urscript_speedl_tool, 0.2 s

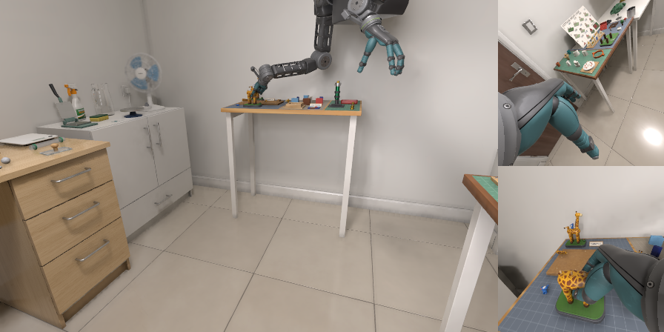R 23 168 1775, -56 76 33, 45 -6 89, 11, tips 15 28 124, 15 63 125, 6 45 62, -10 44 55. L 411 24 925, -8 100 1, -58 -6 81, 96, tips 15 12 123, 21 -106 124, 4 -106 125, -13 -107 122. Base. Camera 1063, -1 34 94, 100 3 0

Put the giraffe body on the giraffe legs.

speedl(in_tool([-0.010, -0.001, 0.007, 0.00, 0.00, 0.00]), a=5) # right
rq_move(255) # right
set_thumb([0.000, 0.000, 0.000]) # right
set_index([0.000, 0.000, 0.000]) # right
set_middle([0.000, 0.000, 0.000]) # right
set_ring([0.000, 0.000, 0.000]) # right
speedl(in_tool([0.000, 0.000, 0.000, 0.00, 0.00, 0.00]), a=5) # left
rq_move(0) # left
set_thumb([0.000, 0.000, 0.000]) # left
set_index([0.000, 0.000, 0.000]) # left
set_middle([0.000, 0.000, 0.000]) # left
set_ring([0.000, 0.000, 0.000]) # left
set_base([0.000, 0.000, 0.00])
